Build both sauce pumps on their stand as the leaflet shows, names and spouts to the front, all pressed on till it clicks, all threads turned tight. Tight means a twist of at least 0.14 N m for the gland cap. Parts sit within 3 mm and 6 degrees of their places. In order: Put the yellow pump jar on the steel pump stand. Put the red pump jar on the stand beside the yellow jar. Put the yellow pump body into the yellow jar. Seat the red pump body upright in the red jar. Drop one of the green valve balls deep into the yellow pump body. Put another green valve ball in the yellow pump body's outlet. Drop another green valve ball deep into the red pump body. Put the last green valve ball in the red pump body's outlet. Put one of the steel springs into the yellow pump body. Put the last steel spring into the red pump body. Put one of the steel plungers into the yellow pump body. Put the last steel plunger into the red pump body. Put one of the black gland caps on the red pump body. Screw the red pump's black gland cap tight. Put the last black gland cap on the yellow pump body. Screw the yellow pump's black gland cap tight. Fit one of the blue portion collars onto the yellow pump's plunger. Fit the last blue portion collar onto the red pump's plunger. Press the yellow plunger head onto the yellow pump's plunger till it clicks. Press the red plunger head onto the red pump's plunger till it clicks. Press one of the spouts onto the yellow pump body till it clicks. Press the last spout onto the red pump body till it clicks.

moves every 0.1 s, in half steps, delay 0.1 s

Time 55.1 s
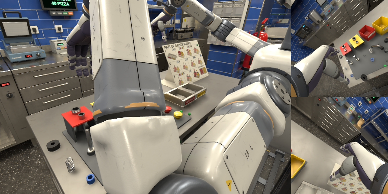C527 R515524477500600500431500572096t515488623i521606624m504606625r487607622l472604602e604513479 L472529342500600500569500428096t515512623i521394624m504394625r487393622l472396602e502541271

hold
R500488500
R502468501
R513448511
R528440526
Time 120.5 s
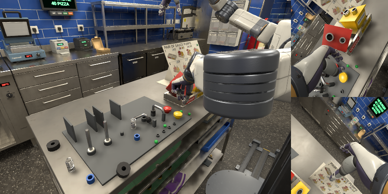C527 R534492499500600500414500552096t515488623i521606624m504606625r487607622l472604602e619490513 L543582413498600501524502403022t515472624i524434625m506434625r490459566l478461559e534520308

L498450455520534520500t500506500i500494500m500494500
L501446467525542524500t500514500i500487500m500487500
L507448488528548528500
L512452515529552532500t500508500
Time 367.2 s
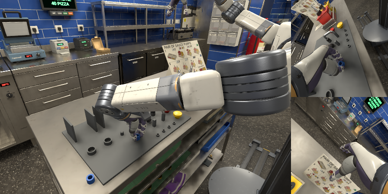C527 R547492512500600500417500556096t515488623i521606624m504606625r487607622l472604602e632490521 L491597368500600500449500414015t515470625i524439626m507439626r490460566l479461560e542522313

Lr500500497l501500497
Lt500492498r500500497l500500497
hold
Lr500500497l500500498
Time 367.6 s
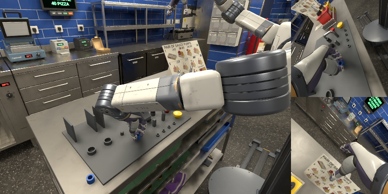C527 R547492512500600500417500556096t515488623i521606624m504606625r487607622l472604602e632490521 L491597368500600500449500414014t515469625i524439625m507439626r491460562l479461556e542522313

hold
Lr499499498l500499498
L501486502
L501462502
L507434512r500499499l500499499
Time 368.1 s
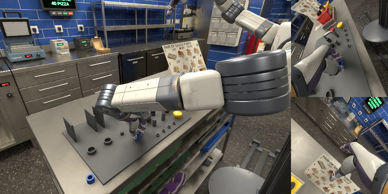C527 R547492512500600500417500556096t515488623i521606624m504606625r487607622l472604602e632490521 L491597368500600500449500414014t515469625i523439625m507439626r490459559l479460553e542522313

L522410527
L539406552500504500500
L554418579500506500500
L566438598499508498500e496476509
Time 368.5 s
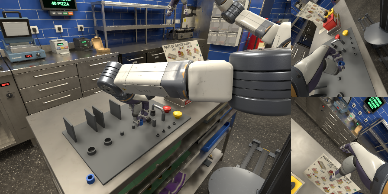C527 R547492512500600500417500556096t515488623i521606624m504606625r487607622l472604602e632490521 L495581373499600500449500414014t515469625i523439625m507439626r490458558l478459552e545519310

L573450609499508498500e485476523
L575456610499508498500e481476530
L574458608500506500500e479472537
L574458608502508499500t500490497m499506497r500499499
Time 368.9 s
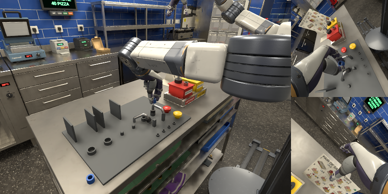C527 R547492512500600500417500556096t515488623i521606624m504606625r487607622l472604602e632490520 L509570394500600499444499417014t515469625i523439625m507439626r490458558l478459552e543515313

L574458608502508499500t500491498m499505498
L574460608500508500500t500490497m499506498e471466564
L575458610500506500500m500506498r500499499l500499499e473462569
L574458608502506499500t500489497i500504499e476458579
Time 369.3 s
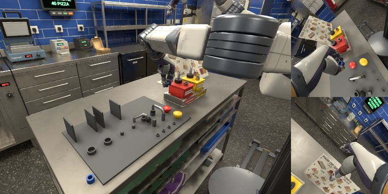C527 R547492512500600500417500556096t515488623i521606624m504606625r487607622l472604602e632490520 L524561416499600499440499420014t515468625i523439625m506440626r490458557l478459552e537508324

L575456610502508499500t500490497e478460587
L574458608502508499500t500492497e484456593
L574460608502508499500t500491497e488460596
L574458608500508500500t500490497i499504499e495460605
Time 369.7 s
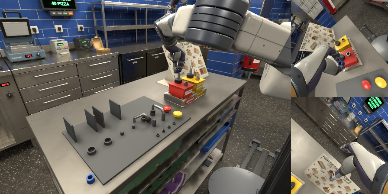C527 R547492512500600500417500556096t515488623i521606624m504606625r487607622l472604602e632490520 L539553438499600500436499423014t516468625i524439625m506440626r490457557l478458551e533500341

L574458608500508500500t500489497e502462609
L574458607502506499500e508466610
L571462605502506499500m500507497r500500499e514470608
L562482591502506499500e516482597
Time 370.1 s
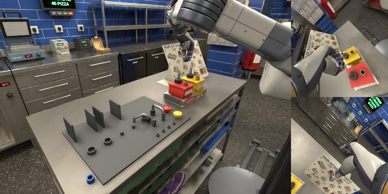C527 R547492512500600500417500556096t515488623i521606624m504606625r487607622l472604602e632491520 L554544460499600500432499427014t516468624i524439625m506440626r490457557l478458551e533492363

L550512572e513498579
L531538548500502500500e506512552
L514548523500502500500e498520530
L504542507e495518512
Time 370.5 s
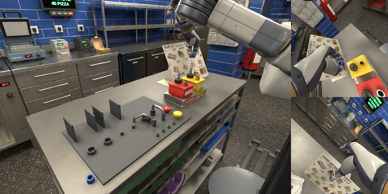C527 R547492512500600500417500556096t515488623i521606624m504606625r487607622l472604602e632491520 L565545475499600499429499429014t516468624i524439625m507440626r490457556l478458551e536490380

Le496510501
L502506499502500499500
L502500499
hold
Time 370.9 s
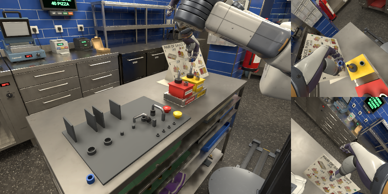C527 R547492512500600500417500556096t515488623i521606624m504606625r487607622l472604602e632490520 L566550476500600500429500430014t516468624i524440625m507440626r490457556l478458551e535493381

hold
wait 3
L499502498
L498504494
L500506492
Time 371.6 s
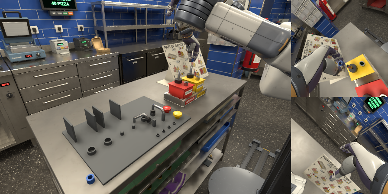C527 R547492512500600500417500556096t515488623i521606624m504606625r487607622l472604602e632490520 L566550476500600500429500430014t516468624i524440625m507440626r490457556l478458551e535493381

L499508490
L499508490
L499508490
L500508492
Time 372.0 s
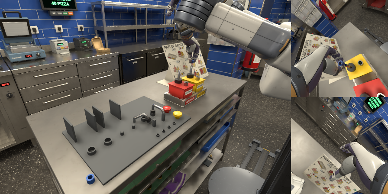C527 R547492512500600500417500556096t515488623i521606624m504606625r487607622l472604602e632490520 L566552474500600500429500430014t516468624i524440625m507440626r490457556l478458551e534493379

L502508491
L500506492
L501508496
L499508498502500499500
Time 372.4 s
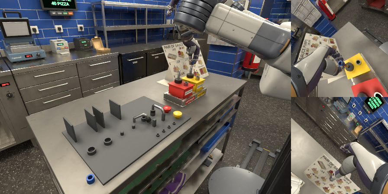C527 R547492512500600500417500556096t515488623i521606624m504606625r487607622l472604602e632490520 L566553472500600500429500430014t516468624i524440625m507440626r490457556l478458551e534494378

L500508500i499505498
L498506501
L500506500
L500508500e503494503
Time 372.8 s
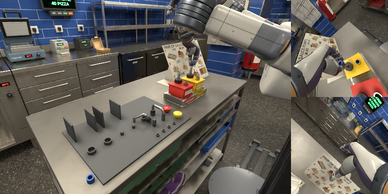C527 R547492512500600500417500556096t515488623i521606624m504606625r487607622l472604602e632490520 L566555472500600501429501430013t516468624i524440625m507440626r490457556l478458551e533495377

L500510500t500492498i499503499m500505497e503494503
L500510500r500500501e501500502
L500506500m500505498e499504502
Ll501501501e500500500
